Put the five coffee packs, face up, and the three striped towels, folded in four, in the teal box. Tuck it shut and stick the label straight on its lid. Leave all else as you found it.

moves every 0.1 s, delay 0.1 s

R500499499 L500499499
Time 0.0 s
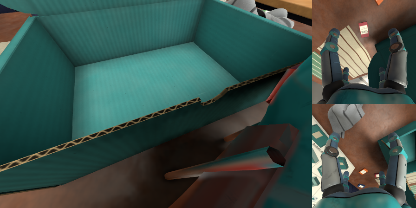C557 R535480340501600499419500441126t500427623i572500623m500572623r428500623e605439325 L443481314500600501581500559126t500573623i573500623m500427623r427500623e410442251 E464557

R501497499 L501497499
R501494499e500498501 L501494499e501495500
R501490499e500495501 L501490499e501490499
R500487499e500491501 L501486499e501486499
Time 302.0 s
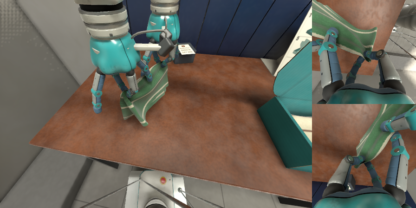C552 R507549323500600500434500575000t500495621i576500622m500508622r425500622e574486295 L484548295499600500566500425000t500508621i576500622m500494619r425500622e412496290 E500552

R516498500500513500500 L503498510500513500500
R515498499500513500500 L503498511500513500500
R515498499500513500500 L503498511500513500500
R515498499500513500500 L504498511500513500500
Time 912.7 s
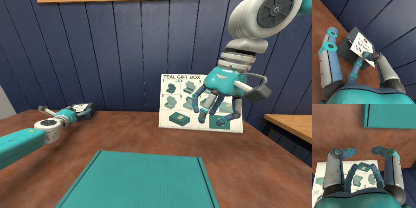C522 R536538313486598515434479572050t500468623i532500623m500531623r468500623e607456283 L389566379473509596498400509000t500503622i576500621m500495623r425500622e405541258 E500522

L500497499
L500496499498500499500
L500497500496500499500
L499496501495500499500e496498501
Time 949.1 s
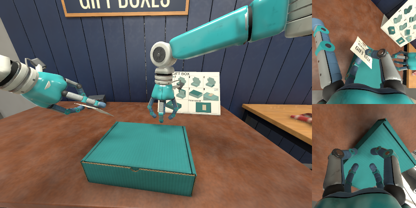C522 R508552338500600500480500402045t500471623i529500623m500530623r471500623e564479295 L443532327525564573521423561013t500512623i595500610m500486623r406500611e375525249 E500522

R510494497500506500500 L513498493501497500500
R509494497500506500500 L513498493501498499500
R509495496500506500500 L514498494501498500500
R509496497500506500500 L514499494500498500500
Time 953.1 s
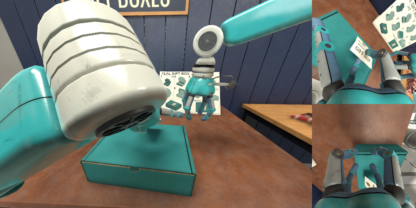C522 R534546329500600501421500439045t500471623i529500623m500530623r471500623e593468291 L493536313503557582501418557013t500512623i595500610m500486624r406500611e428540266 E500522

L500501499m500501500r497500497
L500501499
L500502499
L500503499
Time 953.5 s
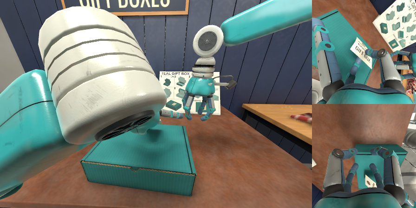C522 R534546329500600501421500439045t500471623i529500623m500530623r471500623e593468291 L493537313503557582501418557013t500512623i595500610m500486624r406500611e428540265 E500522

L500503499
L500503499m500500499
L500503499
L500502499
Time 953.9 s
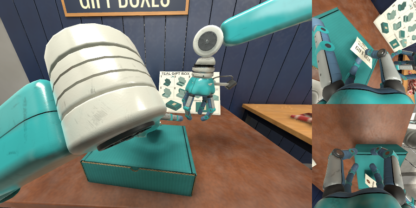C522 R534546329500600501421500439045t500471623i529500623m500530623r471500623e593468291 L493539313503557582501418557012t500512623i595500610m500487623r406500611e427541265 E500522

L500502499
L500503499
L500503499
L500503499
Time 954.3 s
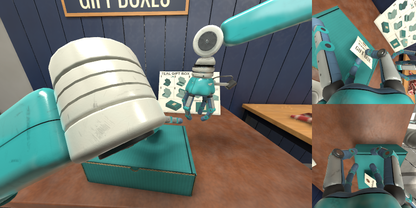C522 R534546329500600501421500439045t500471623i529500623m500530623r471500623e593468291 L493541313503557582501418557012t500512623i595500610m500487623r406500611e426541264 E500522

L500503499m500499501
L500503499
L500503500
L500503500499500500500
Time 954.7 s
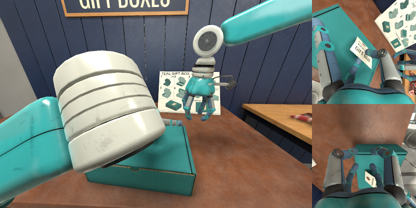C522 R534546329500600501421500439045t500471623i529500623m500530623r471500623e593468291 L493543313503557582501418557014t500512623i595500610m500486624r406500611e426542263 E500522

L500503499
L500503498m500501500
L499503498
L499502497
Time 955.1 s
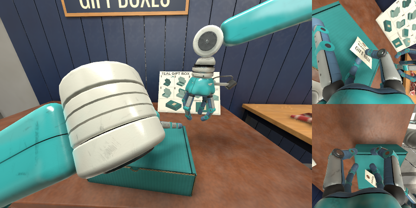C522 R534546329500600501421500439045t500471623i529500623m500530623r471500623e593468291 L493545312503558581501419558013t500512623i595500610m500486624r406500611e425542263 E500522

L500502497
L500502497m500500499
L500503496
L500502496
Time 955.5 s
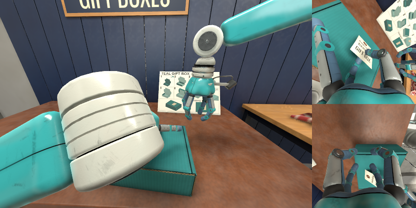C522 R534546329500600501421500439045t500471623i529500623m500530623r471500623e593468291 L493546311503558581501419558013t500512623i595500610m500487623r406500611e425543262 E500522

L499502497499500500500
L499503497
L500503497
L500502497
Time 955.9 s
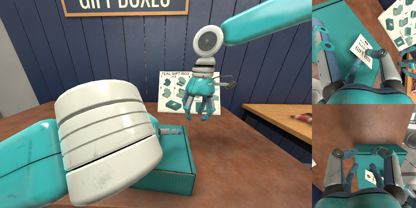C522 R534546329500600501421500439045t500471623i529500623m500530623r471500623e593468291 L493548310503559581501419559013t500512623i595500610m500486623r406500611e424544261 E500522

L500502498499500500500
L500502498
L500503497m500500501
L500503497499500500500
